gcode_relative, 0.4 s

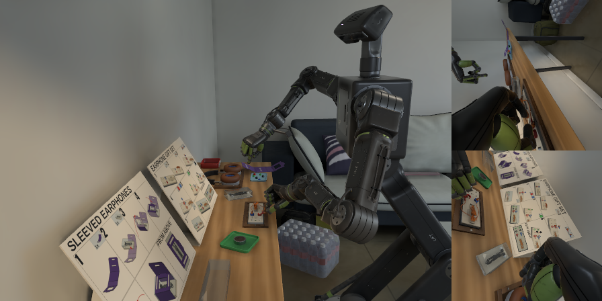R 443 -245 138, 34 -1 -94, 59 78 20, 0, tips 21 44 80, 17 47 124, 6 44 75, -10 41 66, -22 39 60. L 361 18 26, 77 5 -63, -8 100 -2, 4, tips 17 -33 107, 18 -61 108, 6 -43 74, -10 -40 66, -21 -39 59. Base. Camera 310 1217 567, 15 -96 -25, -99 -15 -3

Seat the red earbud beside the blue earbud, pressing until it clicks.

T2 G91 G1 X10.4 Y0.2 Z-12.8 A0.0 B0.0 C0.0 S3.6
